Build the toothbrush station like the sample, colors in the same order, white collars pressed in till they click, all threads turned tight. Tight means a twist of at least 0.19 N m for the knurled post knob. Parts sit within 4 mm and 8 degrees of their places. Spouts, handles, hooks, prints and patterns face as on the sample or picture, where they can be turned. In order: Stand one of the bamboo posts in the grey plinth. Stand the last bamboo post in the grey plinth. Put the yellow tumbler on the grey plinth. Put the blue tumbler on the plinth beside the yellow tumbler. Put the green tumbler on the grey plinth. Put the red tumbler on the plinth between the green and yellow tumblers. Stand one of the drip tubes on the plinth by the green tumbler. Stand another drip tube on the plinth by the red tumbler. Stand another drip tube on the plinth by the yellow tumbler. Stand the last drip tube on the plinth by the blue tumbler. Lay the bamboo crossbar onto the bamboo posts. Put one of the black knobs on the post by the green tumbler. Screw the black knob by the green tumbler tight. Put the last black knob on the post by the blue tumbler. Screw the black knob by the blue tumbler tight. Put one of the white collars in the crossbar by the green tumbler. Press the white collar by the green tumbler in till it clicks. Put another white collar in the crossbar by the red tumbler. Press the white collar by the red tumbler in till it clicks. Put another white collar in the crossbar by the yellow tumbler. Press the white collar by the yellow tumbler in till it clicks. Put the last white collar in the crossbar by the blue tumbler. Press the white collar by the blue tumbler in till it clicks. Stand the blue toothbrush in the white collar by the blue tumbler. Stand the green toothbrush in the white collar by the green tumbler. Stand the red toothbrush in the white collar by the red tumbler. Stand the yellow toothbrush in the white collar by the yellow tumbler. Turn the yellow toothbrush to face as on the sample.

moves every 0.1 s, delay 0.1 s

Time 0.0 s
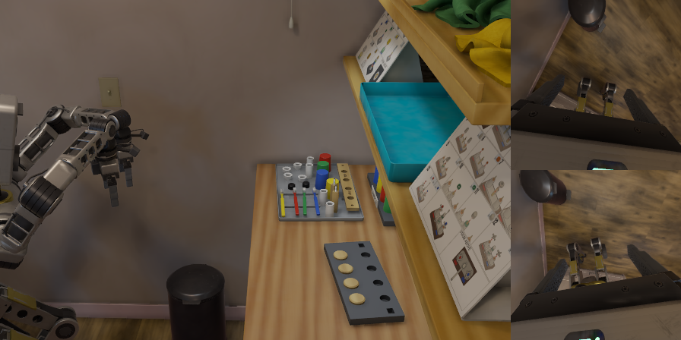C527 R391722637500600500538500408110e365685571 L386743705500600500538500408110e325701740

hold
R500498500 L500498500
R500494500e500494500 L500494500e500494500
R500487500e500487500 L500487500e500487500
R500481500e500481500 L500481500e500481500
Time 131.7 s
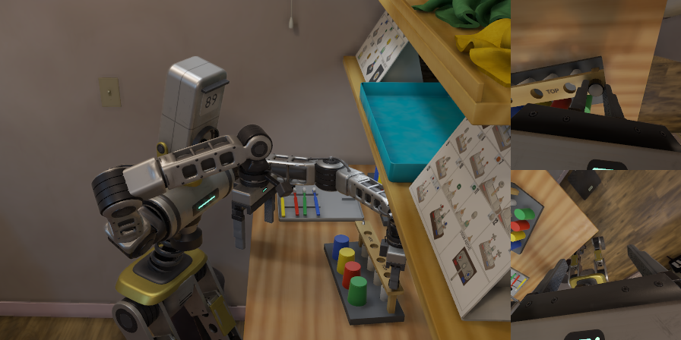C527 R499681521500600500448500415110e432644502 L590747561500600500450500413027e553698623

L500501500500539500500
L500501500500523500500
hold
L500501500500501500500
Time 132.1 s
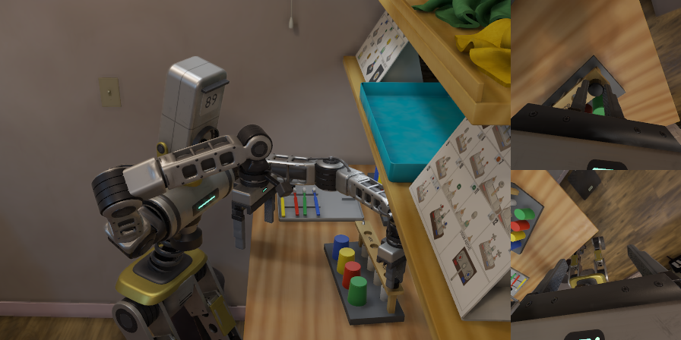C527 R499681521500600500448500415110e432644502 L590747561500600500422500437027e553698623

hold
L500501500500498500510
L500501500500487500500
L500501500500474500500
L500500500500460500500
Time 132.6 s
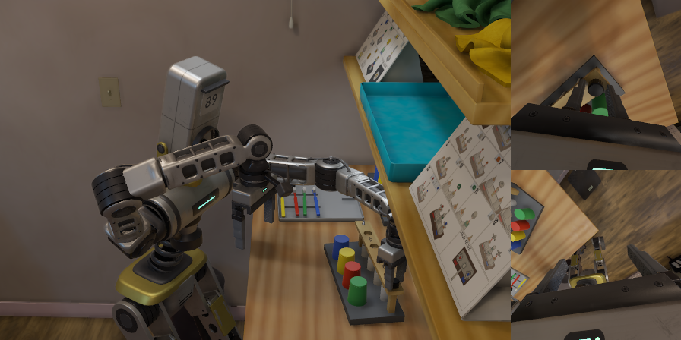C527 R499681521500600500448500415110e432644502 L590748561500600500431500428037e553698623

L500499500500450500500
L500499500500445500500
L500500500500444500500
L500500500500444500500
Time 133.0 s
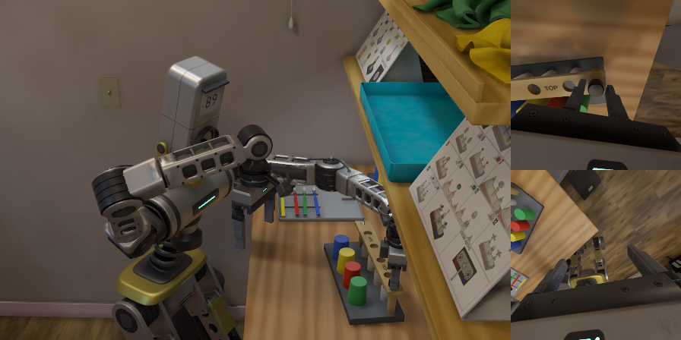C527 R499681521500600500448500415110e432644502 L590748561500600500497500400037e553698623

L500500500500444500500
L500500500500444500500
L500500500499444500500
L500500500499444500500
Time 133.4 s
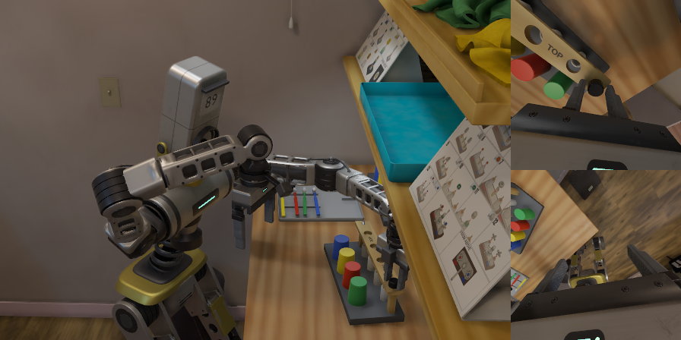C527 R499681521500600500448500415110e432644502 L590748561500600501571500429037e553698623

L500500500500444500500
L500500500500444501500
L500500500500444500500
L500500500500444500500
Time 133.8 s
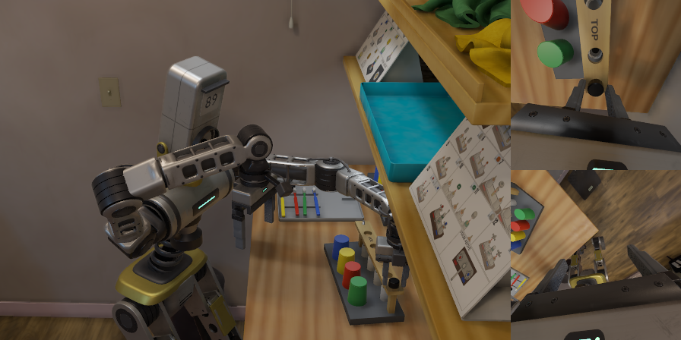C527 R499681521500600500448500415110e432644502 L590748561499600500600501504037e553698623

L500500500500444500500
L500500500500444500500
L500500500500444500500
L500500500500444500500
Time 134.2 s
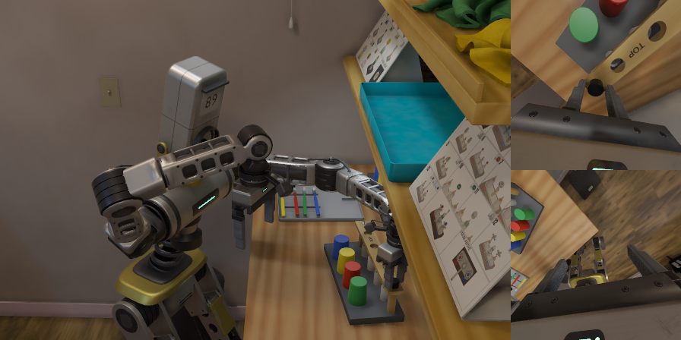C527 R499681521500600500448500415110e432644502 L590748561500600500566501575037e553698623

L500500500500443500500
L500500500500443500500
L500500500500444501500
L500500500500444501500
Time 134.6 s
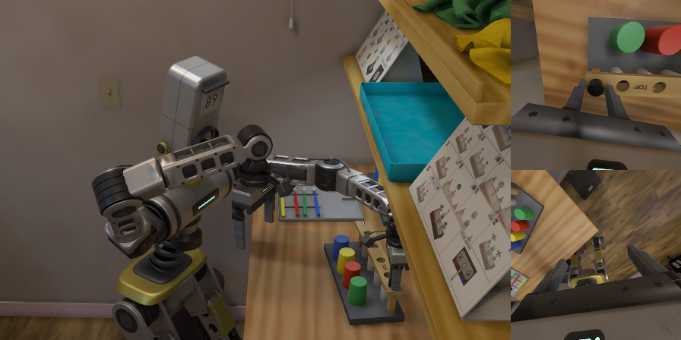C527 R499681521500600500448500415110e432644502 L590748561500600499489501599037e553699623

L500500500500444500500
L500500500500444500500
L500500500500444500500
L500500500500444500500
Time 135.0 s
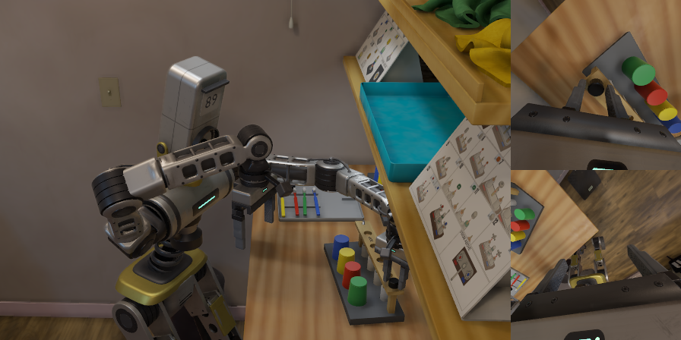C527 R499681521500600500448500415110e432644502 L590747561500600499420501559037e553699623

L500500500500445501500
L500500500500451501500
L500500500500460500500
L500500500500476500500
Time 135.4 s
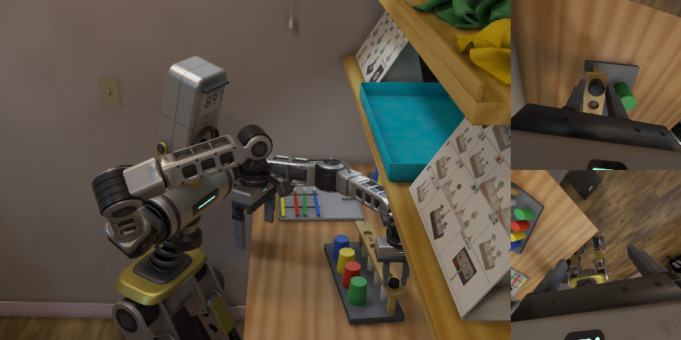C527 R499681521500600500448500415110e432644502 L590747561500600500402500483037e553699623

L500500500500491500500
hold
hold
L500500500500513500487
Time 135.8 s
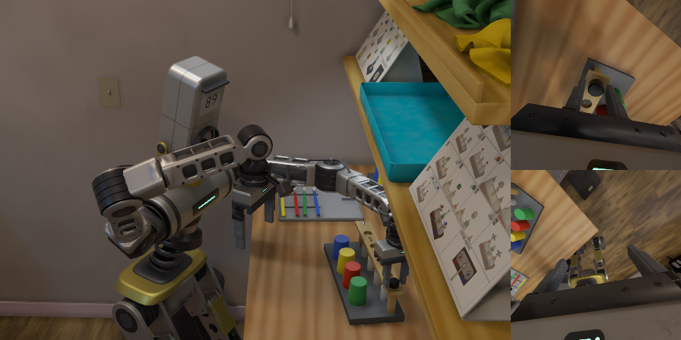C527 R499681521500600500448500415110e432644502 L590747561500600500403500475037e553699623

L500500500500527500500
L500500500500541500500
L500500500500550500500
L500500500500555500500
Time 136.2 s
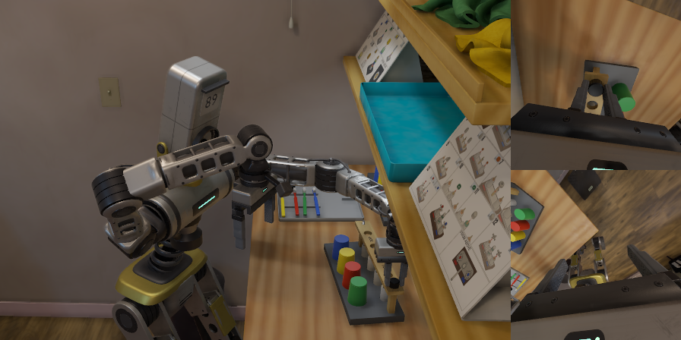C527 R499681521500600500448500415110e432644502 L590748561500600500402500519027e553699623

L500500500500556500500
L500500500500556500500
L500500500500556500500
L500500500500557500500
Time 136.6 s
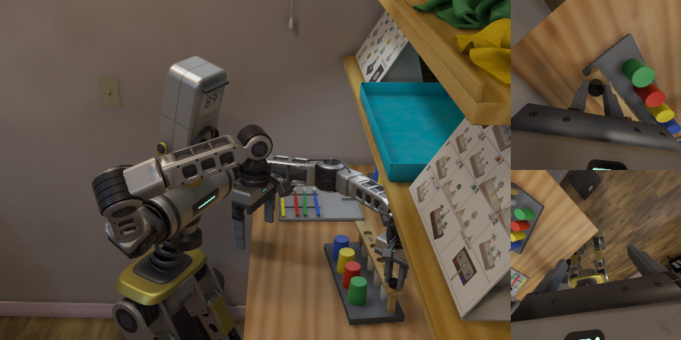C527 R499681521500600500448500415110e432644502 L590748561500600499447500585027e553699623

L500500500500557499500
L500500500500556499500
L500500500500556500500
L500500500500556500500
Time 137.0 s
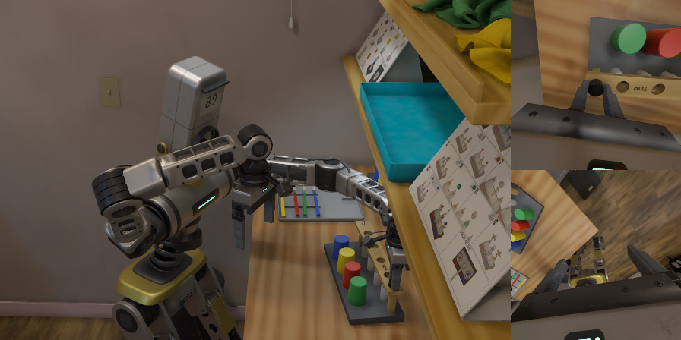C527 R499681521500600500448500415110e432644502 L590748561500600500526500597027e553699623

L500500500500556500500
L500500500500557500500
L500500500500557500500
L500500500500556500500
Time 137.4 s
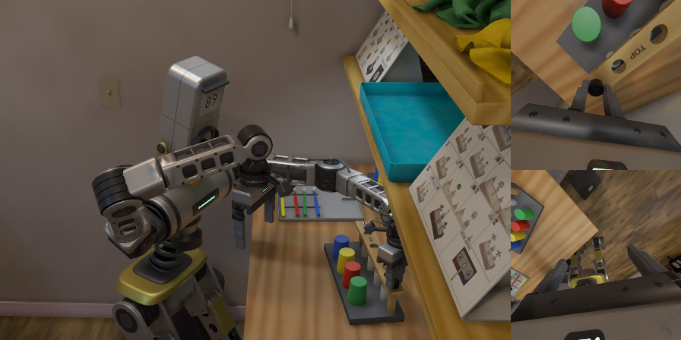C527 R499681521500600500448500415110e432644502 L590748561500600500589500546027e553698623

L500500500500556500500
L500500500500556500500
L500500500500556500500
L500500500500557500500
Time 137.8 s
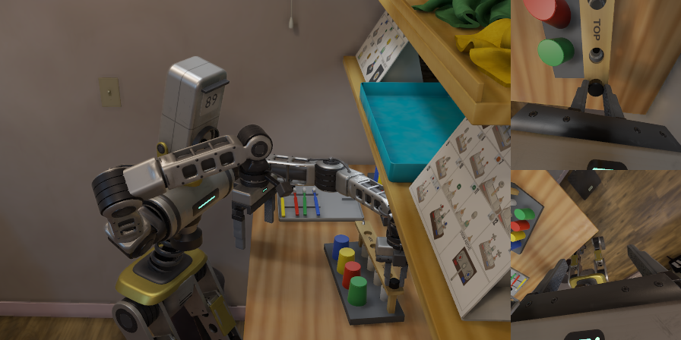C527 R499681521500600500448500415110e432644502 L590748561500600500594500467027e553698622

L500500500500557500500
L500500500500556500500
L500500500500556500500
L500500500500556500500
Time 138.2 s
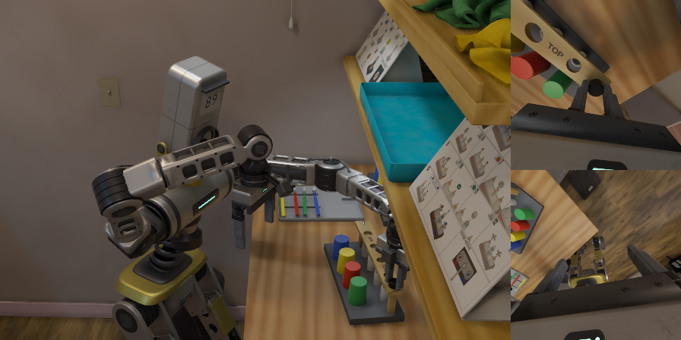C527 R499681521500600500448500415110e432644502 L590748561500600500530500405027e553698622

L500500500500556500500
L500500500500556500500
L500500500500555500500
L500500500500550500500
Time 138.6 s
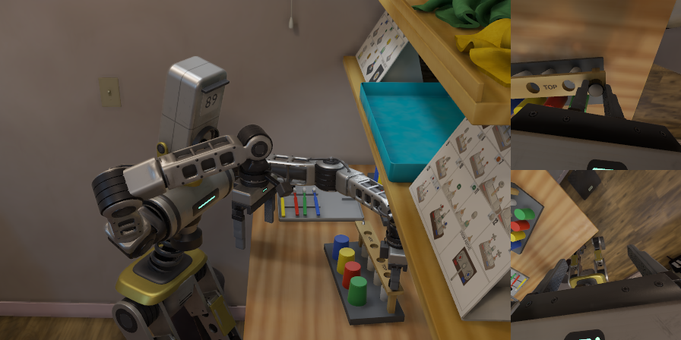C527 R499681521500600500448500415110e432644502 L590748561500600500460500408027e553698623

L500500500500541500500
L500500500500524500500
hold
hold
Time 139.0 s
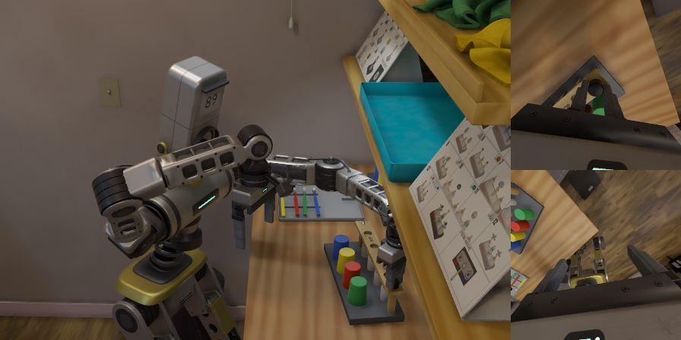C527 R499681521500600500448500415110e432644502 L590748561500600500422500438027e553698623

L500500500500500500500
hold
L500500500500498500510
L500500500500487500500
L500500500500474500500
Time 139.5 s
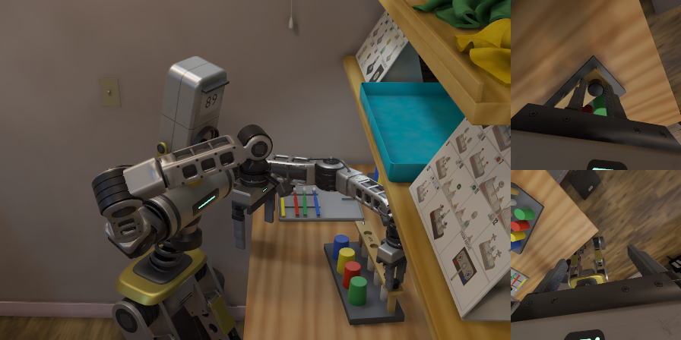C527 R499681521500600500448500415110e432644502 L590748561500600500424500435037e553698623

L500500500500460500500
L500500500500450500500
L500500500500445501500
L500500500500444501500
